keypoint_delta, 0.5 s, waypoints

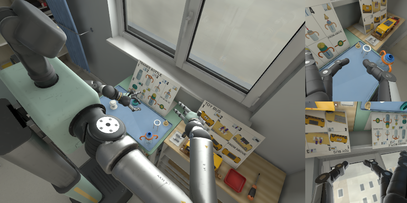R 273 739 484, 27 63 72, -88 -15 46, 35, tips 0 -28 145, 23 101 131, 0 25 146, -23 101 131. L -32 921 667, 79 61 3, 4 -1 -100, 33, tips 0 26 145, 23 -103 129, 0 -25 147, -23 -103 129. Base. Camera 1139, 5 79 61, 100 -7 0

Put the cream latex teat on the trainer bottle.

R498570551410545486483476516t500501500i500502497m500501500r500502499 L500500501500500504500499495t500500500i500500500m500500500r500500500 B500500500
